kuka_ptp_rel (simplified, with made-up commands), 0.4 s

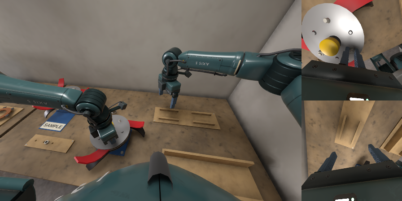R joints 98 18 -100 80 -81 83 -58, 511 -51 166, 0 1 -100, -87 -49 0, 98. L joints 104 51 -115 136 -95 74 -148, 308 177 118, 1 1 -100, -78 -62 -2, 16. Torso joints 444. Base. Camera 112 5 526, 73 4 -69, 6 -100 0

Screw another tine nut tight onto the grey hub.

R: PTP_REL {A1 -0.04, A2 -0.04, A3 0.00, A4 -0.14, A5 0.01, A6 0.00, A7 -0.09}
L: PTP_REL {A1 -0.03, A2 -0.05, A3 0.00, A4 -0.04, A5 -0.06, A6 -0.02, A7 -0.25}
L: GRIP(31.7)
